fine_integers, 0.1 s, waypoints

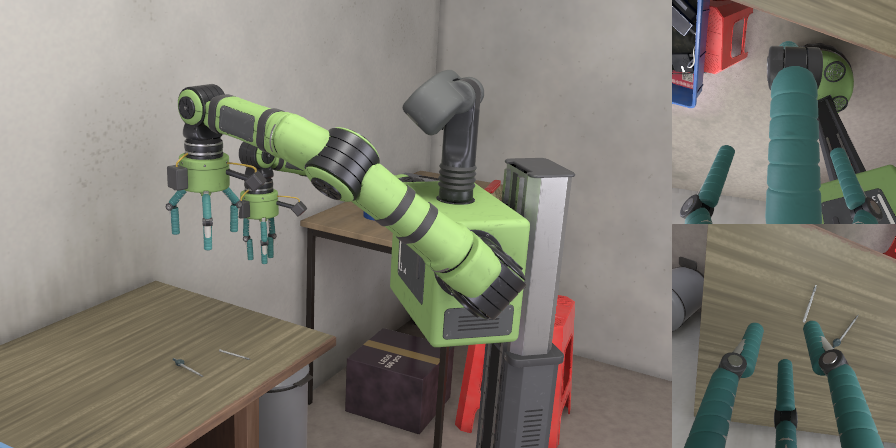R 355 -367 944, -3 7 -100, -9 99 7, 39. L 494 -4 1114, 0 0 -100, 0 -100 0, 102. Camera 555 1298 1563, -20 -93 -31, -98 21 3
35537,-36736,94418,1495,-31104,-1139,3911,49427,-415,111426,31415,-7,16,10200

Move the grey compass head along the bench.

43367,-34797,88685,2547,-30882,-1928,3906,49539,-398,111432,31416,-1,3,10200
